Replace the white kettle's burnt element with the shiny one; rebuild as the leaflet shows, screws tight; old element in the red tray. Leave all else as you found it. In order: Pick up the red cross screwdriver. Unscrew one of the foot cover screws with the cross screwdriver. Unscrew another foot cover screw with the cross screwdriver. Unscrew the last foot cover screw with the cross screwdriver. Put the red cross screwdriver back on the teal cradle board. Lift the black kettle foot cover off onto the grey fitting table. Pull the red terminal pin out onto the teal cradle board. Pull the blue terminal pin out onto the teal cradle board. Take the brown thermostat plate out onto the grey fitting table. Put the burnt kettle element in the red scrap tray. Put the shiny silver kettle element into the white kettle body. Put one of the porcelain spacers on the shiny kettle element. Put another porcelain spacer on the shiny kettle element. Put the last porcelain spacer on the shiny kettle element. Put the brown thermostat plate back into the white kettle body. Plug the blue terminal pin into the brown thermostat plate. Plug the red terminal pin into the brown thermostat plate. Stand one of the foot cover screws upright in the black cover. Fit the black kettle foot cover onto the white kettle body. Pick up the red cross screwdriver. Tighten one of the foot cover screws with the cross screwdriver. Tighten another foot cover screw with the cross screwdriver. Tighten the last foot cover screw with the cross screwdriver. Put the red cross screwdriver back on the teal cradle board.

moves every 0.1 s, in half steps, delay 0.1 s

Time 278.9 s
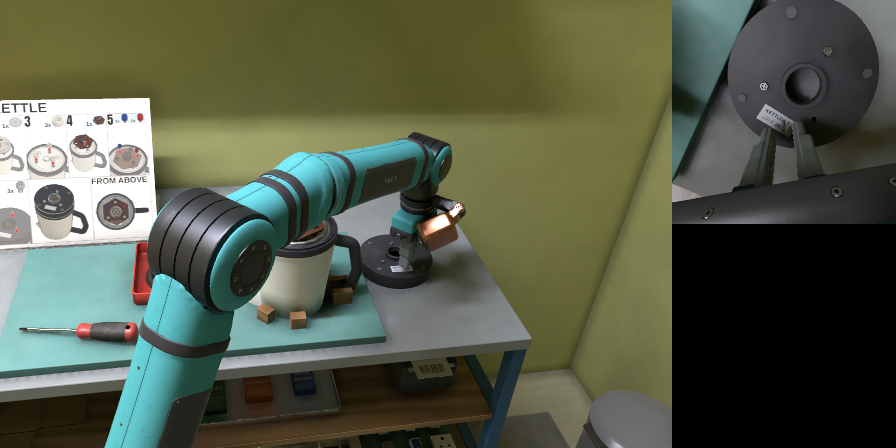C533 R552692515500600500546500589020

R500494498500416498500
R500496498500416500500
R500496498500416500500
R500496498500416500500
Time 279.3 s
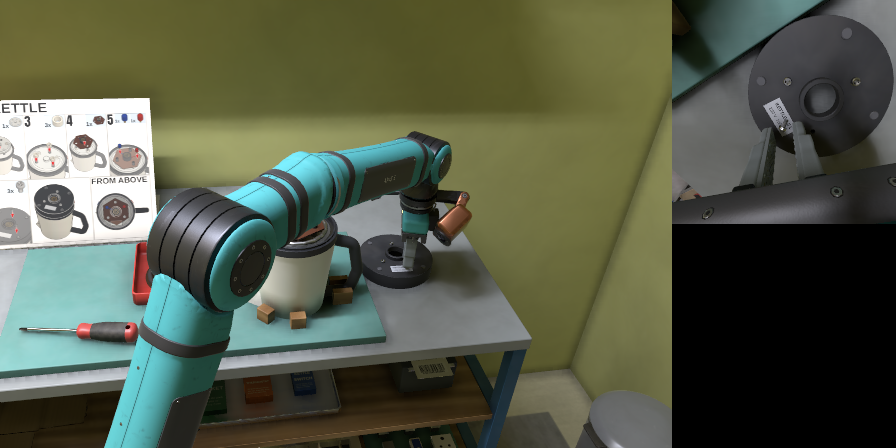C533 R552691515500600500497500600020

R500494498500416500500
R498494498500416500500
R498496498500416500500
R500496498502416500500
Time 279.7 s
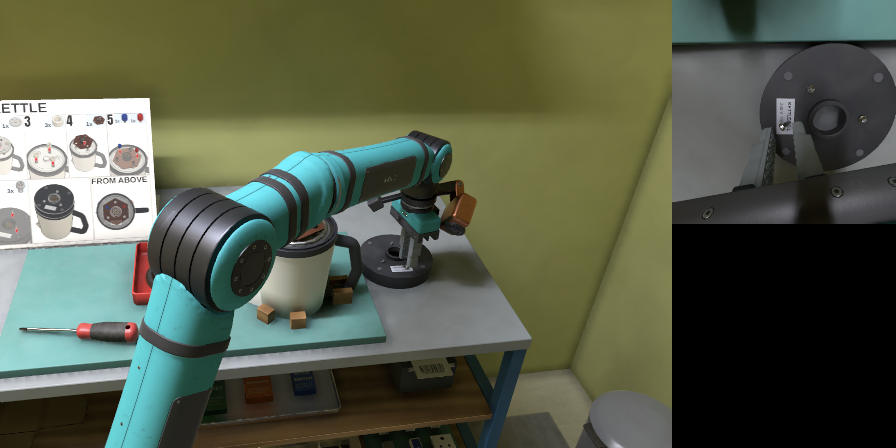C533 R552691515500600500455500589020

R500496498502416500500
R500496496504416500500
R500496498506416499500
R500498498510418499500
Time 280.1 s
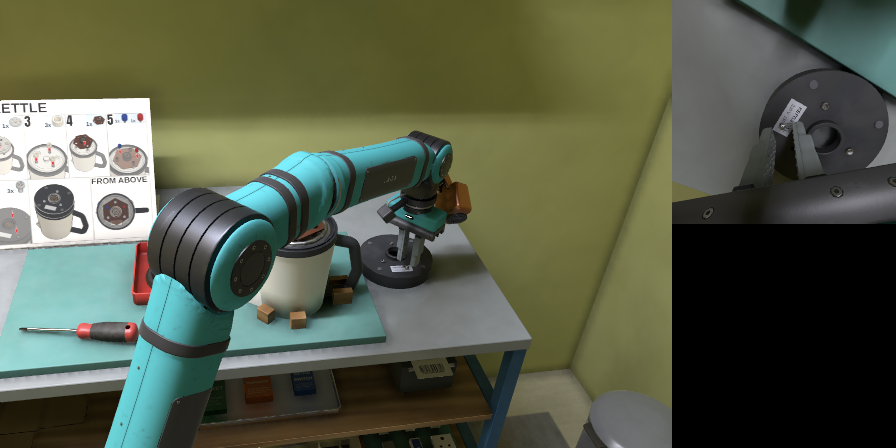C533 R552691515500600501417499556020

R500498500516418502500
R498498500522420502500
R498496500528420505500
R498494502532422505500
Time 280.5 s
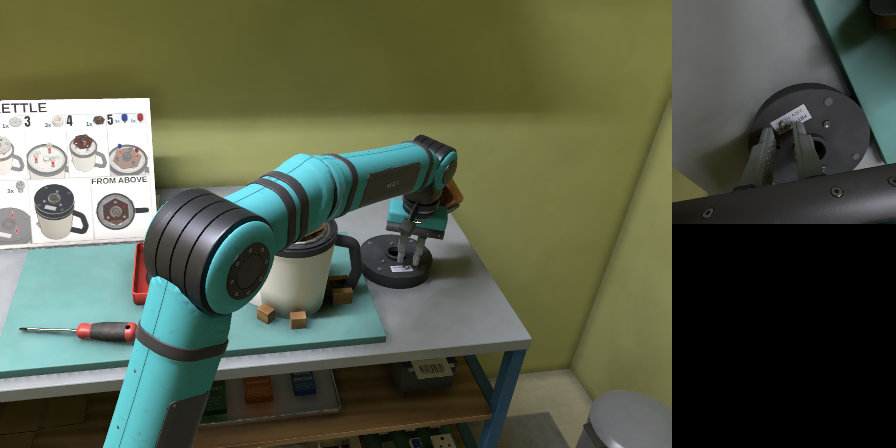C533 R552691515497599510401496510020

R498494500535424508500
R498494502539426510500
R498492500539430510500
R496492500537436510500
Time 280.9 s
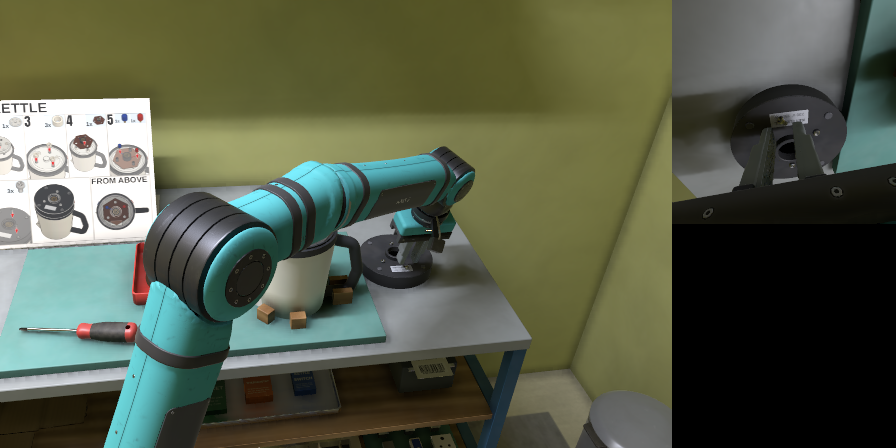C533 R551690516482594528409494459020

R496494498531446509500
R496494498525456509500
R498496498519468506500
R498496498511478505500
